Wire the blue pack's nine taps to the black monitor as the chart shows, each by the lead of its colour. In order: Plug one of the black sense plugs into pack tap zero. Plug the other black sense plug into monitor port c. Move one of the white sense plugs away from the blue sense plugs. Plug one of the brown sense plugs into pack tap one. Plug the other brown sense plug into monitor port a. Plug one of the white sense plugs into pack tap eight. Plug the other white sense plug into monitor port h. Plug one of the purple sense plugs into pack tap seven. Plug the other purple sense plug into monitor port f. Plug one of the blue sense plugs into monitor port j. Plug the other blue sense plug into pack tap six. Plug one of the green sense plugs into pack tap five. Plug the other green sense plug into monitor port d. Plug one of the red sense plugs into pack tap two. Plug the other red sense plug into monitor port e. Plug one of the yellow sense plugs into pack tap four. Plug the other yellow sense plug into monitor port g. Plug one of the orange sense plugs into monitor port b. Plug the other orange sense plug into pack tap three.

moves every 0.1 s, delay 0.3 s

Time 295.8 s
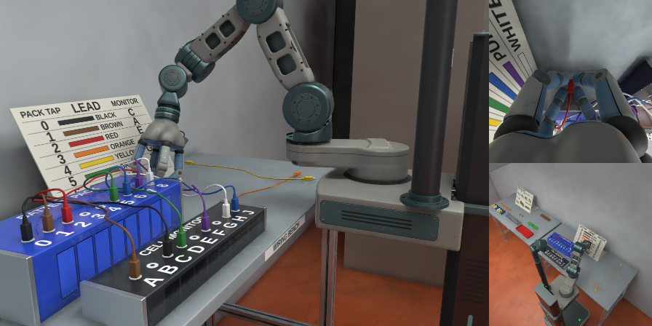C513 R445572499484591461540470413016t500484658i518500657m500519658r479500658e509468519

Rt500505500i495500500
Rt500503500i494500500
Rt500501499i493500499
Ri492500499
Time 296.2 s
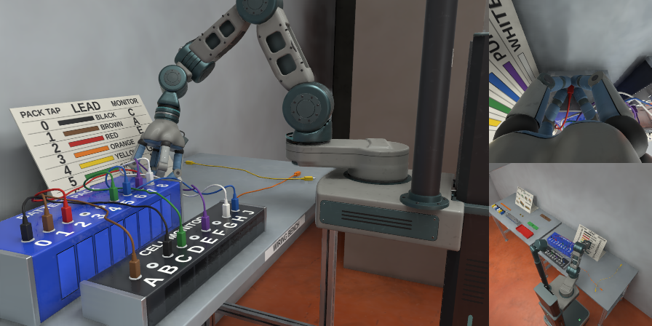C513 R445572499484591461540470413011t500490658i513500658m500520658r478500658e509468519

Ri491500498
R500499501t500503499m500499500
Rt500511494i483500490m500487494r513500494
R500497501t500520488i471500479m500474485r525500486
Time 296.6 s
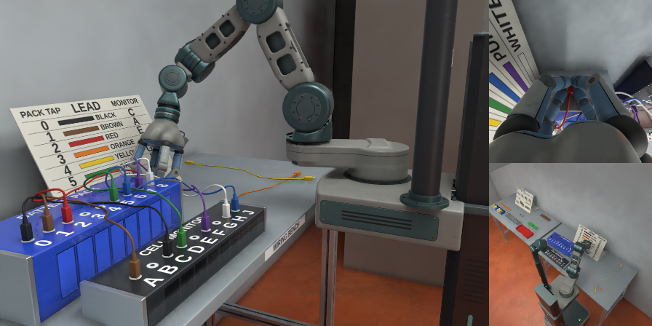C513 R445572499484591461540470413012t500490659i511500660m500521658r478500658e509468519

R501495500t500525483i462500470m500467478r533500479
R501490501
R501487501t500523485i464500472m500470480
R500484501r530500481
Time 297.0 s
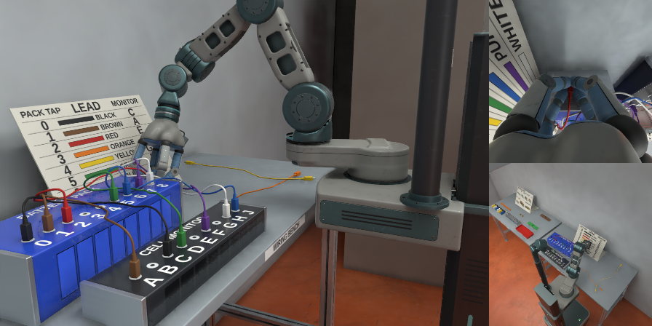C513 R445572499484591461540470413007t500491658i509500659m500517656r481500656e509468519

R500485501
R500490501
hold
hold
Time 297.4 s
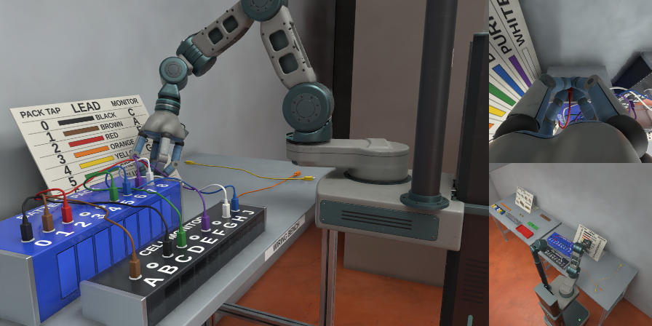C513 R445566499484591461540470413005t500492657i509500659m500516656r482500656e512467518

hold
hold
R500495500
R499489499500501500500
R499477497501503501500
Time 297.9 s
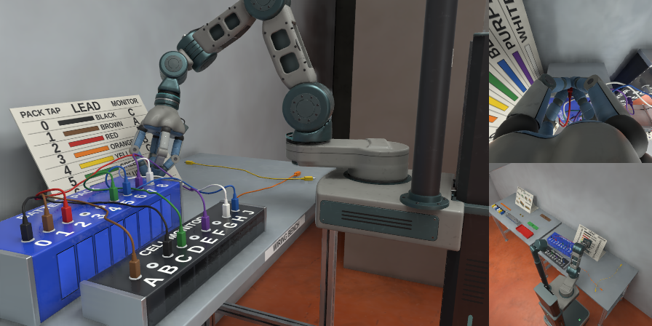C513 R445564500484591461540470413005t500492657i509500659m500516656r482500656e513466518

R498466494501505502500e519493487
R498456493501507503500
R498451491501509504500
R498448490501512504500
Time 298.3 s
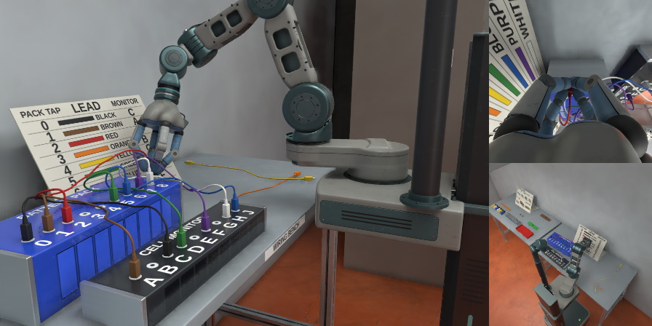C513 R445559499482591462538471412005t500492657i509500659m500516656r482500656e516465517

R498448488501513505500
R499449484500514505500
R501450481500514505500
R503451477500513505500
